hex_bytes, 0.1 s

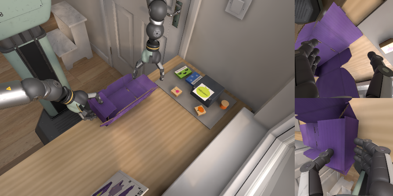R -198 756 450, 50 84 21, -57 50 -65, 47, tips 0 -33 145, 23 31 146, 0 31 147, -23 31 147. L 41 736 633, -7 96 -26, 99 3 -14, 115, tips 0 67 145, 23 -65 147, 0 -66 147, -23 -66 147. Base. Camera 1608, 4 83 56, 100 -5 0

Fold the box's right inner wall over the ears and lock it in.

800800800800800800A3D8008008008008008008008008008008008007F283581389170A92D24E800800800800800800800800800800800800800800800
